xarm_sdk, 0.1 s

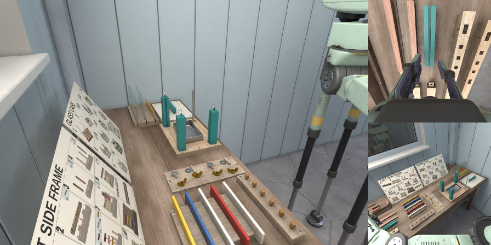R 745 467 809, 0 -1 -100, -100 -2 0, 39. Base. Camera 1004 507 1252, -31 -84 -45, -94 35 -1
arm.set_servo_cartesian([745.3, 467.4, 808.8, 179.9, -0.5, -88.7])
arm.set_gripper_position(279)
base.move(0.0, 0.0, 0.0)

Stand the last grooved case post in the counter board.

arm.set_servo_cartesian([746.7, 466.9, 797.1, 180.2, -0.1, -88.7])
